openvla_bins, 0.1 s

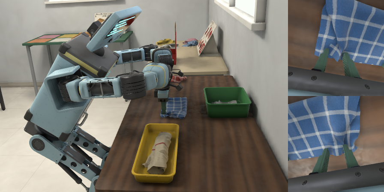R 102 70 1554, 7 90 43, -11 44 -89, 36. L 126 11 1709, 5 96 28, -13 28 -95, 35. Base. Camera 645, -6 -93 -35

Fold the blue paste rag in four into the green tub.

127 124 126 128 128 128 82 128 123 127 128 128 128 82 128 128 128
